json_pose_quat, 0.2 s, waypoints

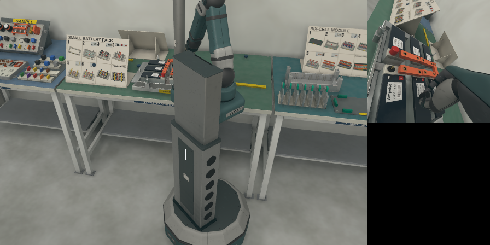R 163 436 988, 17 -1 -99, 2 100 0, 6, tips 16 32 124, 16 61 125, 7 45 63. Base. Camera -861 -965 1947, 45 63 -63, 81 -59 -1
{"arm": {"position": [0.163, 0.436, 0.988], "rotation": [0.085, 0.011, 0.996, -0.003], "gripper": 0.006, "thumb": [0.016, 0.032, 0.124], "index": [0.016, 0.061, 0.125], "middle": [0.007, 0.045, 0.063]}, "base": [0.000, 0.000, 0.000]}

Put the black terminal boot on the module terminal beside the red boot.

{"arm": {"position": [0.108, 0.440, 0.990], "rotation": [0.083, -0.046, 0.996, -0.002], "gripper": 0.000, "thumb": [0.017, 0.040, 0.121], "index": [0.017, 0.053, 0.122]}}
